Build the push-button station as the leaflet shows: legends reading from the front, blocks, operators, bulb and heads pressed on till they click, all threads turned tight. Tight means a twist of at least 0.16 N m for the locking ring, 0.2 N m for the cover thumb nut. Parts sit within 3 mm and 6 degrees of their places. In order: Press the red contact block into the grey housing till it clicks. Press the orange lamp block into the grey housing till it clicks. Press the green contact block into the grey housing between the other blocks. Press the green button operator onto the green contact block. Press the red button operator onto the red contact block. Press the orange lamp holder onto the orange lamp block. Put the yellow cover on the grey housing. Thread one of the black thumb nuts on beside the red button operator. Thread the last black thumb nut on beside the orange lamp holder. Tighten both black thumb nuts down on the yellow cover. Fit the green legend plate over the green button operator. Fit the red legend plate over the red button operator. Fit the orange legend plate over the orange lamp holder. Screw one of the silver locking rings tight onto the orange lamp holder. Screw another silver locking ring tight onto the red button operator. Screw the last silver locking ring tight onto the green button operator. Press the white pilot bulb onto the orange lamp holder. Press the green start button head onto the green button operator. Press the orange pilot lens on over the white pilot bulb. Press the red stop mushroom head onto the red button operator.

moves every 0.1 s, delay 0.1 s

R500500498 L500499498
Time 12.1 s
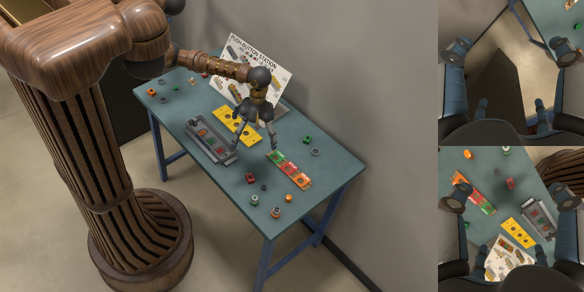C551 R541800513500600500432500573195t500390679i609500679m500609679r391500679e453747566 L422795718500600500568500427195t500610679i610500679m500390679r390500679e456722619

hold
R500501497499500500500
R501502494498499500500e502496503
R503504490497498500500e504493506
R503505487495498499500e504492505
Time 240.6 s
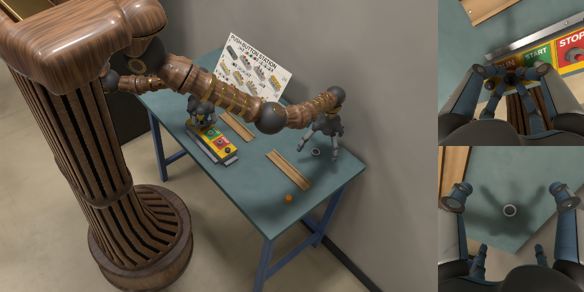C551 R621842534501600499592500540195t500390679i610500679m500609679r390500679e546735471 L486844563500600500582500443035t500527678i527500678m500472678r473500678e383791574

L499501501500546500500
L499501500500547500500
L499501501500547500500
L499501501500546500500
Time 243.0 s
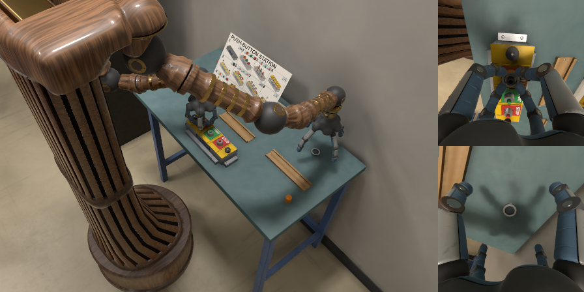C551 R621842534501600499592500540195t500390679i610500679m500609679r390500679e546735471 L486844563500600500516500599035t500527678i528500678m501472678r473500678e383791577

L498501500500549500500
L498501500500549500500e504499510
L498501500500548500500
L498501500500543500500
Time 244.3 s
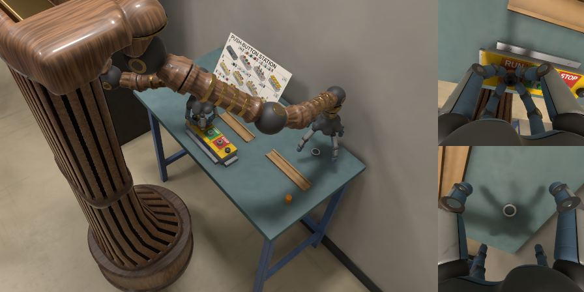C551 R622842534501600499592500540195t500390679i610500679m500609679r390500679e546735471 L486844563500600500599500511035t500527678i527500678m501472678r473500678e384791580

Rt500502500i498500500m500499500r501500500 L498500500500499500500t500493497i488500495m500511495r511501495
Rt500508500i492500500m500493500r507500500 Lt500497499i495500498m500505498r505500498
Rt500512500i488500500m500489500r512500500 L498499501500498500500t500501500i501500500m500499500r499500500
Rt500511500i489500500m500489500r511500500 L498497501500496500500r499500500
Rt500509500i490500499m500490499r511500499 L499495500500490500500t500502500i502500500m500498500r498500500
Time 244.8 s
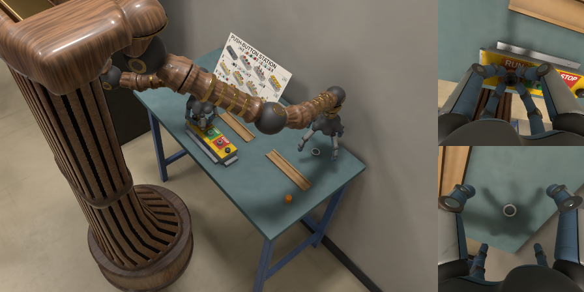C551 R621842534501600499592500540185t500397679i602500679m500602680r398500679e546735470 L486844563500600500599500513036t500528679i528500678m501471678r472500678e384791580

Rt500506500i489500499m500490499r511500499 L499493500500483500500t500502500i502500500m500498500
Rt500505500i489500500m500489500r511500500 L498495500500470499500t500505500i504500500m500495500r496500500
Rt500506500i488500500m500488500r512500500 L498498500500459499500t500506500i506500500m499495500r494500500
Rt500507500i487500500m500488500r513500500 L498500499500455500500t500505500m499495500r494500500
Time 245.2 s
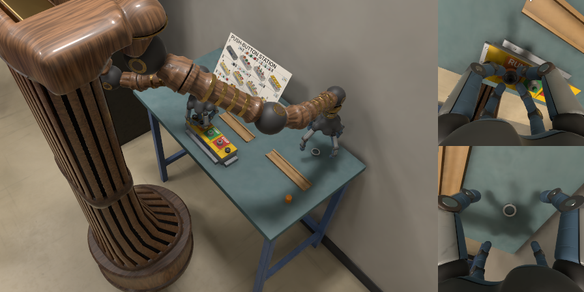C551 R622842534501600499592500540162t500407679i589500679m500589679r412500679e546735470 L486842563500600500591500541042t500531679i531500678m501469678r470500678e384791579

Rt500508500i488500500m500488500r512500500 L498500500500453500500t500503500
Rt500508500i488500500m500488500r512500500 L498500501500453500500
Rt500509500i488500500m500488500r512500500 L499500501500454500500t500501500
Rt500509500i488500500m500488500r512500500 L499500500500454500500
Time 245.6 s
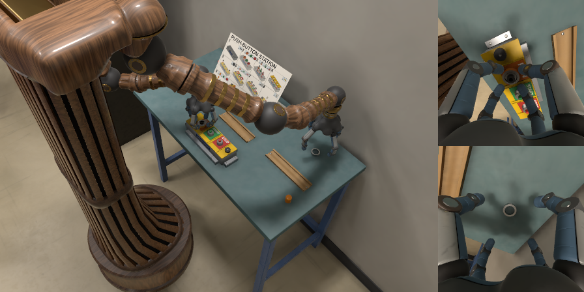C551 R621842534501600499592500540138t500417679i574500679m500575679r426500679e546735470 L486842563500600500542500591052t500536679i535500678m500464678r465500678e384791577

Rt500510500i488500500m500488500r512500500 L498499499500454500500
Rt500509500i488500500m500488500r512500500 L498499500500453500500
Rt500511500i488500500m500488500r512500500 L499499500500453500500
Rt500512500i488500500m500488500r512500500 L499500500500454500500
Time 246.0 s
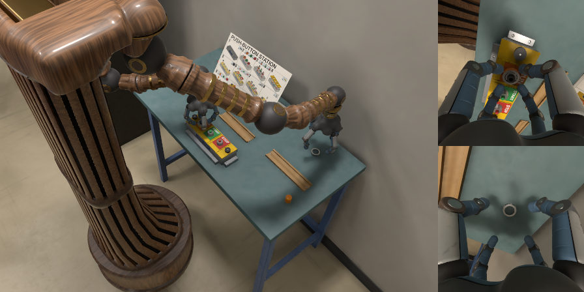C551 R621842534501600499592500540112t500429679i560500679m500561679r440500679e546735470 L486842563500600500471500596053t500536679i536500678m500464678r464500679e383791576

Rt500512500i488500500m500488500r512500500 L498500501500454500500
Rt500512500i488500500m500488500r512500500 L498499500500454500500
Rt500512500i488500500m500488500r512500500 L499499500500453500500
Rt500512500i495500500m500495500r505500500 L499499500500453500500
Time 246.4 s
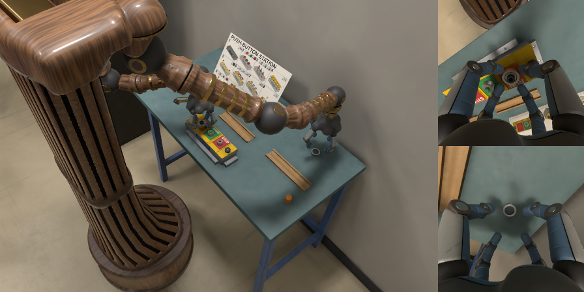C551 R621842534501600499592500540084t500443679i546500679m500546679r454500679e546735470 L486842563500600500415500552053t500536679i536500678m500464678r464500679e384791576

Rt500512500i495500500m500495500r505500500 L498499501500454499500
Rt500506500i498500500m500498500r501500500 L498499500500454499500
Rt500502499i492500498m500492498r508500498 L498500500500454500500
Rt500503500i499500500m500499500r501500500 L499500500500454500500
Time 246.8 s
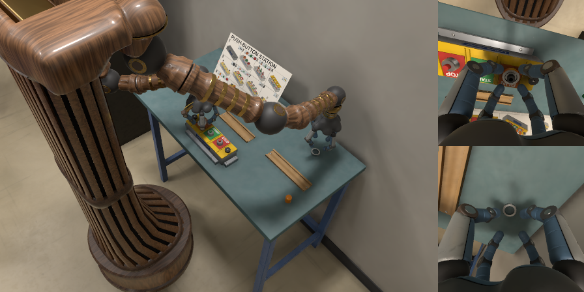C551 R621842534501600499592500540062t500457679i539500679m500539679r461500679e546735470 L486842563500600500402500482053t500536679i536500678m500464678r464500679e383791575

Rt500502499i498500499m500498499r501500499 L499499500500453500500
Rt500506499i495500498m500495498r505500498 L499499500500453500500
Rt500503500i502500500m500501500r498500500 L498500500500454499500
Rt500501500i498500500m500498500r502500500 L498500500500454499500
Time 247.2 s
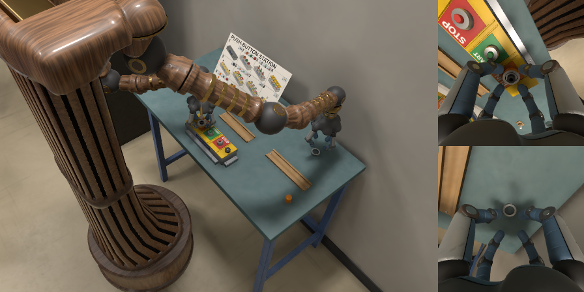C551 R621842534501600499592500540056t500460678i535500678m500535678r464500678e546735470 L486842563499600500438500421053t500536679i536500678m500464678r464500679e384791575

Rt500499501i504500502m500504502r496500502 L498499500500454500500
Rt500500501 L498499500500454500500
L499499500500453500500
Rt500501500 L499499500500453499500
